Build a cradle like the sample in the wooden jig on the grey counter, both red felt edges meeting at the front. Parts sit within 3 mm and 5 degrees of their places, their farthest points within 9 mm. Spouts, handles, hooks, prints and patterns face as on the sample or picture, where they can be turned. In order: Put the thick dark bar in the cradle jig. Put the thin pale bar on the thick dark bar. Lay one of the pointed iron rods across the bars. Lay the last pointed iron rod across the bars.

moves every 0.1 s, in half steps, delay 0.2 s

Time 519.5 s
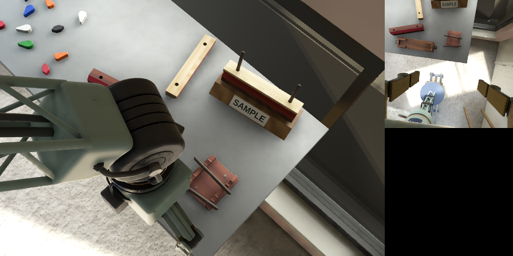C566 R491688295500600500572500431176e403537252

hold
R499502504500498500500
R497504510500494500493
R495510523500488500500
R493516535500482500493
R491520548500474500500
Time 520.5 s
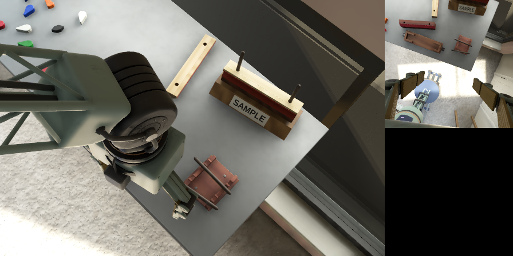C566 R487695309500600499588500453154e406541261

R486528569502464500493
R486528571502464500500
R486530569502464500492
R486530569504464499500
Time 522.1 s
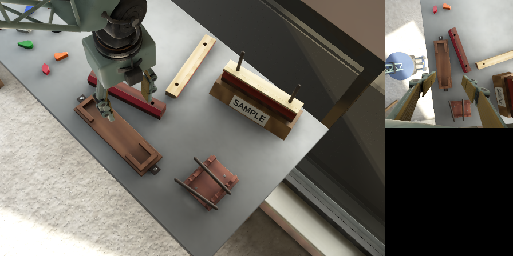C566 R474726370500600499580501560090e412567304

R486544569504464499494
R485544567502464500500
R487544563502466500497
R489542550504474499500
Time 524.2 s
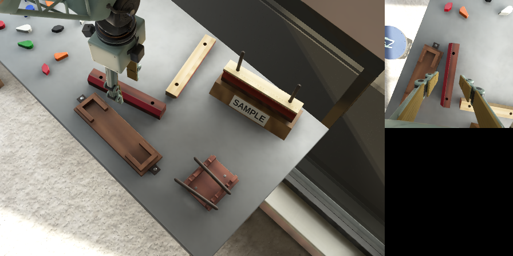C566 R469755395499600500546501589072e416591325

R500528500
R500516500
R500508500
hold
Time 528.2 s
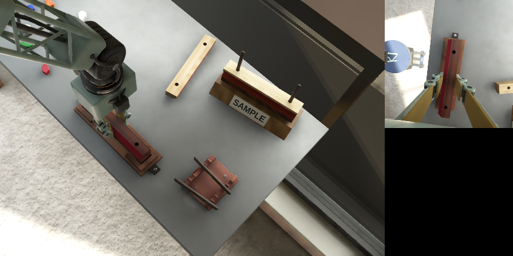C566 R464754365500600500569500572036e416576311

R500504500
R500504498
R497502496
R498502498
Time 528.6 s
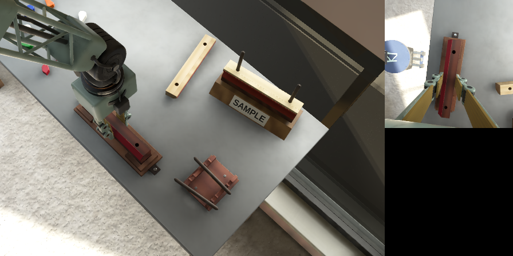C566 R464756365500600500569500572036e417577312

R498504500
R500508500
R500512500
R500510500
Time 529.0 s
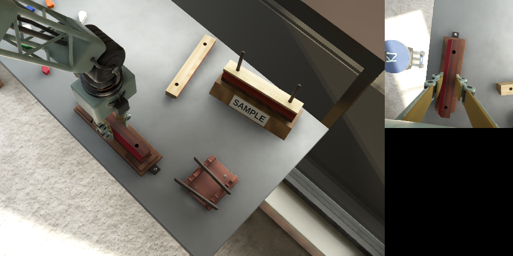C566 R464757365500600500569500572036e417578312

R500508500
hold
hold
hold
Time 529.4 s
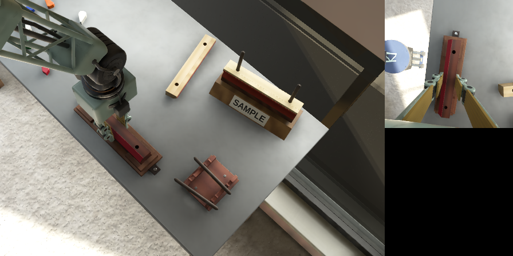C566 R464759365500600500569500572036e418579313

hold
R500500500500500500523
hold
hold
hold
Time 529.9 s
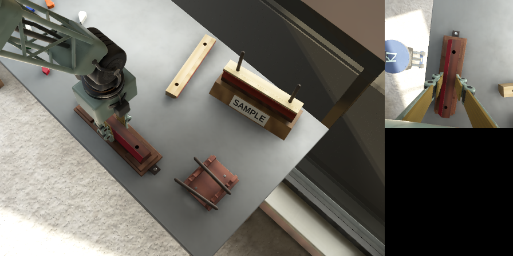C566 R464759365500600500569500572041e418579313

hold
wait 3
R500494500
R500486500
R500476500
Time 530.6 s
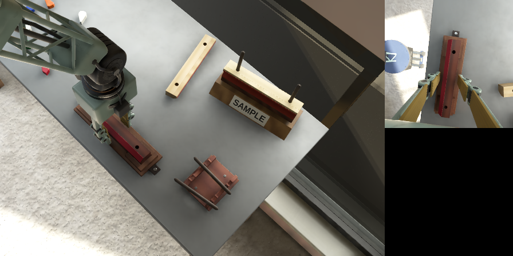C566 R464759365500600500569500572060e418579313

R503466504500502500500
R510460511500508500500
R519460517500514500500
R529468530500520500500
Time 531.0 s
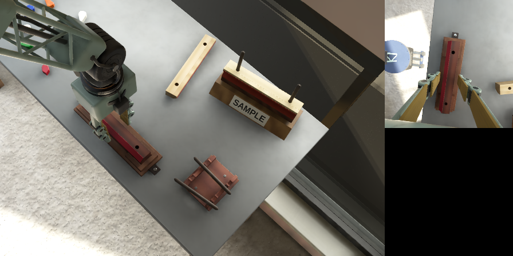C566 R465753366500600500570500571060e416575311

R536476539500526500503
R543486548500532500500
R550490551500534500504
R552490553500536500500
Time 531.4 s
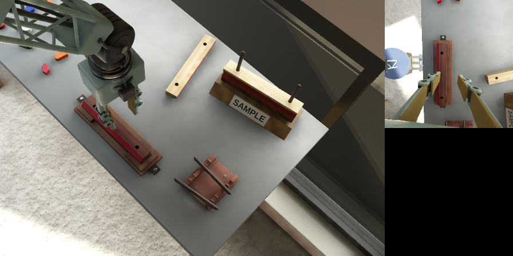C566 R471746373500600500581500558060e417577312

R550492553502536500500
R550492555502536498500
R550494555502536498500
R550496555502536498500
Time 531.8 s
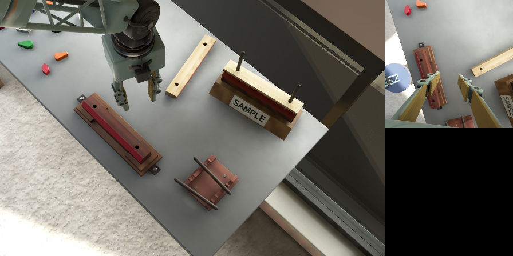C566 R482744385499600499594502534064e422587317

R552500553504536497504
R550506553503536495500
R550508553503536495505
R550510555502536498500
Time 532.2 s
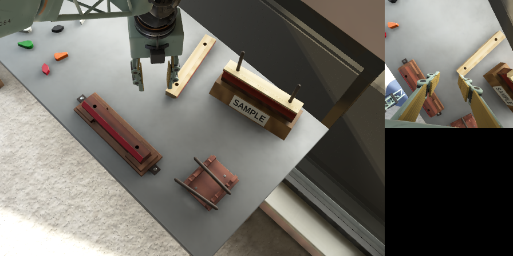C566 R493743397499600499600501506066e427599323

R552512553502536498500
R550512553504536497500
R548512554504536497500
R548514550503534495503
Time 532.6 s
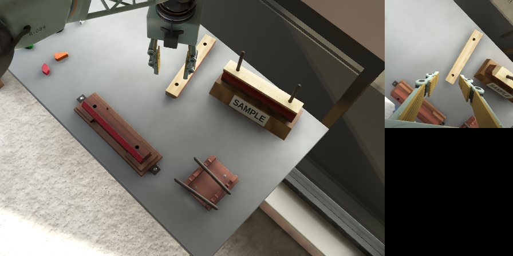C566 R504745408499600499598501478069e433616329

R543520546501530496500
R533522536502522498500
R524524527504516497500
R514522516504508497500
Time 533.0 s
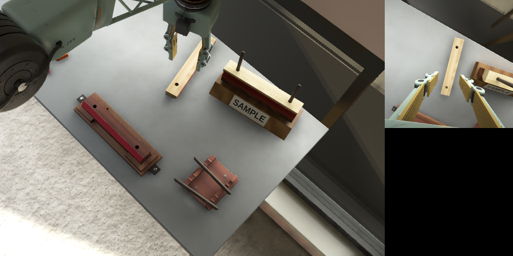C566 R513747418499600499589500455072e438637334

R505516507504504497500
R502512502
R502506500
hold
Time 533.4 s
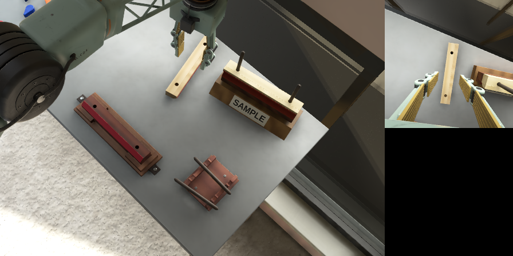C566 R516752421500600500586500450072e439642335

hold
hold
R500506502
R500516502
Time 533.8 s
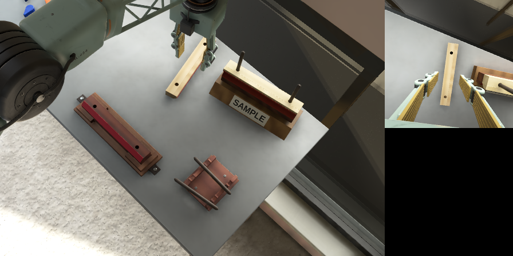C566 R516752421500600500586500450072e439642335

R500528502
R500536500
R500534500
R500526502
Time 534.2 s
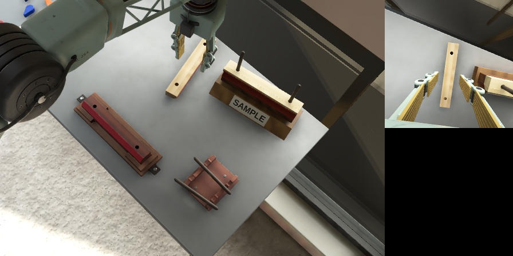C566 R516756421500600500586500450072e439645336

R500514502
R500510500
hold
hold
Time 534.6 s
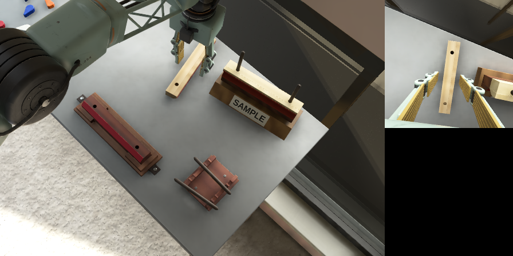C566 R516761422500600500586500450072e439647336

hold
R500500500500500500460
R500500500500500500460
R500500500500500500460
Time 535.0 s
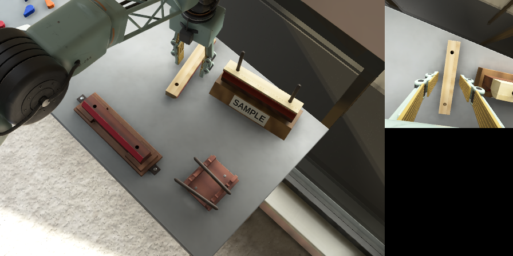C566 R516761422500600501586500450072e439647336

R500500500500500500460
R500500500500500500460
R500500500500500500460
R500500500500500500490
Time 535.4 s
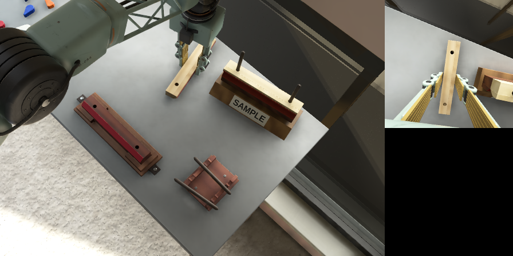C566 R516761422500600501586500450037e439647336

R500500500500500500490
R500500500500500500490
hold
hold
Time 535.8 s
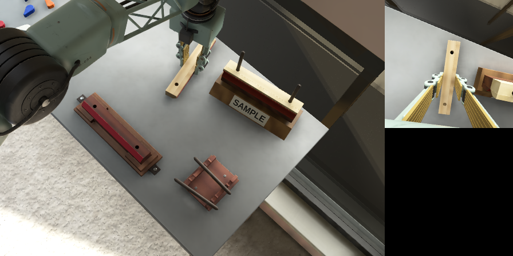C566 R516761421500600501586500450036e439647336

hold
hold
hold
hold
hold
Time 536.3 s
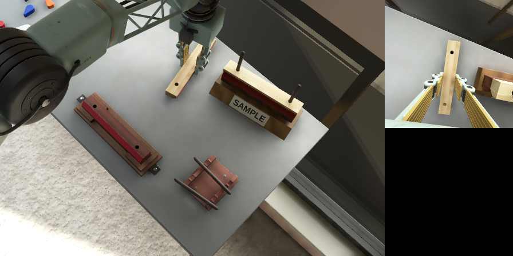C566 R516761422500600501586500450036e439647336

R500494500
R500486498498500500500
R498476498498502500500
R495468495500504500500
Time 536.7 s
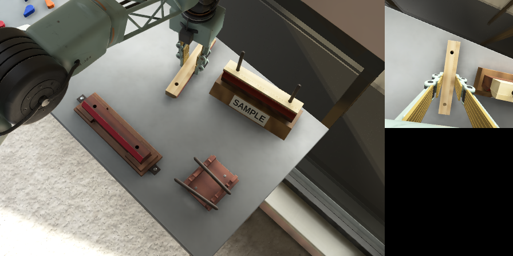C566 R516761421500600501586500450036e439646336

R488460488500510500500
R481460481500518500500
R474468473500526500500
R469474464498532502500
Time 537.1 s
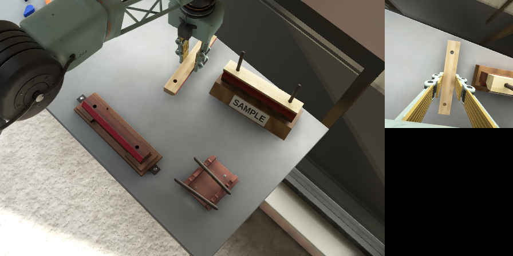C566 R514754420500600500583500445036e437635334

R464480461498534502500
R464482461498536502500
R462482459498536502500
R462482459498536502500
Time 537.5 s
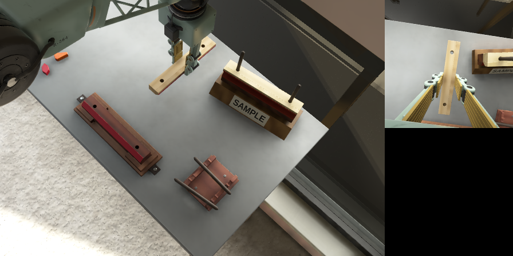C566 R507749412501600501567500426036e433617329

R462482461496536503500
R464482461496536503500
R464482461498536502500
R464482461498538502500
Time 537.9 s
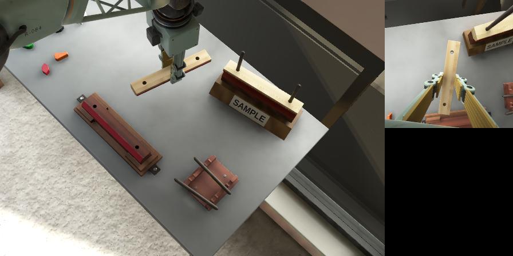C566 R499746403501600501544500410036e428603325

R462484459498538502500
R462490461499536504500
R462490461499536504500
R464492461498536502500
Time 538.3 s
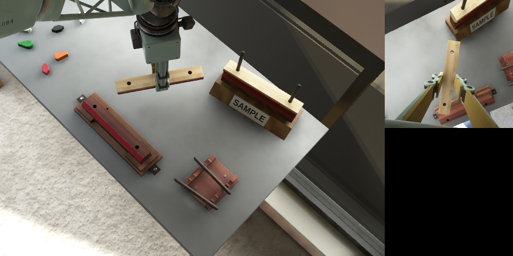C566 R491743395501600501517501401036e424592320

R464496459496536503500
R464496461496536503500
R464498461498536502500
R462496461498536502500
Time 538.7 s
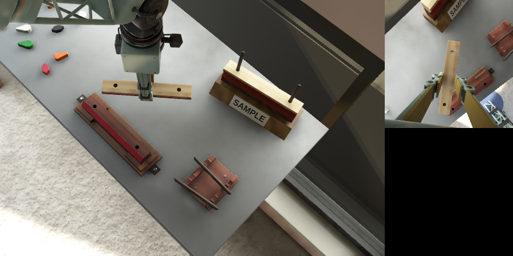C566 R483742386501600501489501401036e420583315

R462496461498536502500
R462496461498536502500
R464498461498536502500
R464498461498536502500
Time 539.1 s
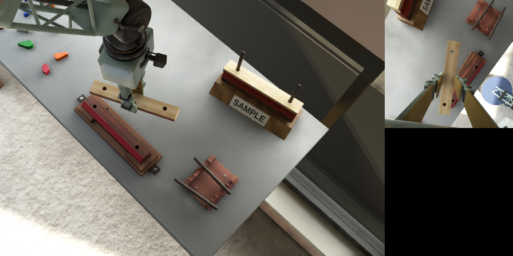C566 R475741377501600501461501408036e416576311

R466502462498532502500
R469506466498530502500
R476512473498524502500
R483518482498516502500
